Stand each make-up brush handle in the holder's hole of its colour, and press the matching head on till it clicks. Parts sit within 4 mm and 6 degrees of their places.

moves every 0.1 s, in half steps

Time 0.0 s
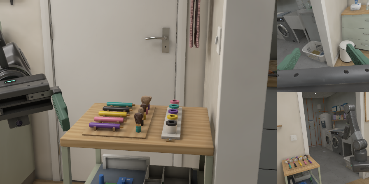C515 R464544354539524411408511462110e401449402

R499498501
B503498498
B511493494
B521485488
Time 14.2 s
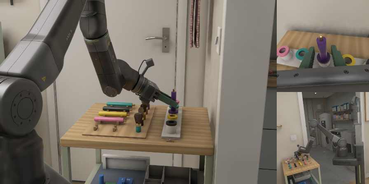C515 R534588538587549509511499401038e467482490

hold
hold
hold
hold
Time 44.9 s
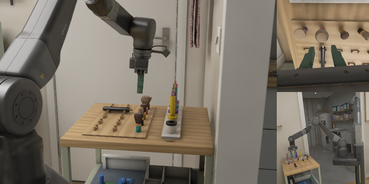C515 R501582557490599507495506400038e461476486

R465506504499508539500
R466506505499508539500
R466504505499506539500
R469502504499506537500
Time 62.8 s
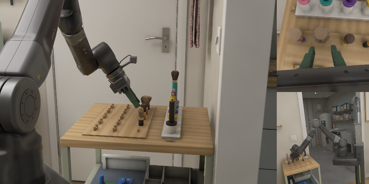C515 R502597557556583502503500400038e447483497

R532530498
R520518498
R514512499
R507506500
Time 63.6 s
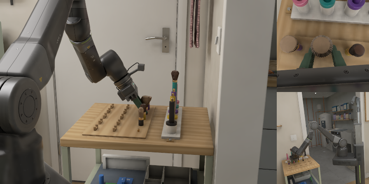C515 R507603558556583502504500400038e451487499

R499498497
hold
hold
hold
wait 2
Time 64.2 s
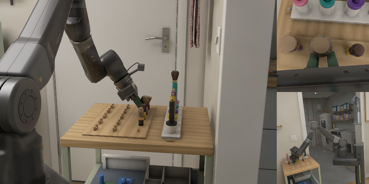C515 R507603558556583502504500400017e451487499

R499484497
R499466497
R501440498
R504422500
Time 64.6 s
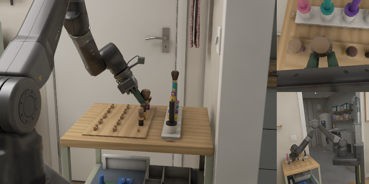C515 R508596558556583502504500400017e450483496

R513410506
R524408515
R538416526
R550428533
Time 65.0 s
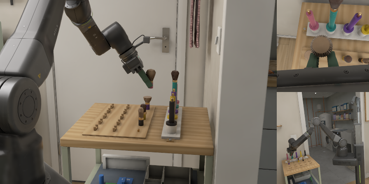C515 R514576562556583502504500400017e451477491

R556444535
R553458533
R536474522
R519484512
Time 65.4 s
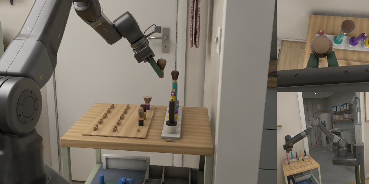C515 R523568568556583502504500400017e455480492

hold
R503496499
hold
hold
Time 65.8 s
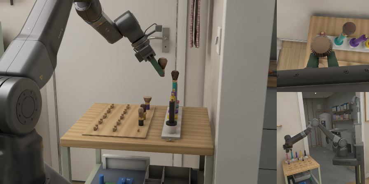C515 R524568569556583502504500400017e455480493

R515500498
R534502498
R556504497
R563506497
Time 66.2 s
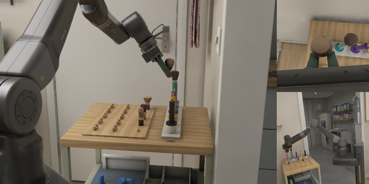C515 R532569569556583502503500400017e459483494

R546514498
R520520498
R504518498
R499518497
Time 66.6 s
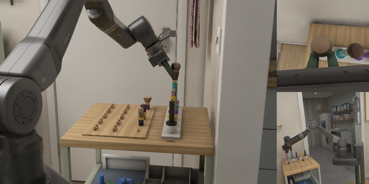C515 R537573569556583502504500400017e463486495

R501518498
R502520497501500503500
R502522497
R502522497
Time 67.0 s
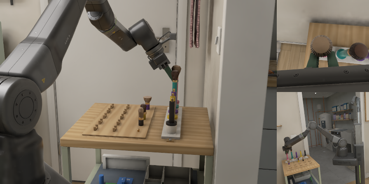C515 R537575569556583502504500400017e463487496

R499520497
hold
hold
hold
R502524497500500504500
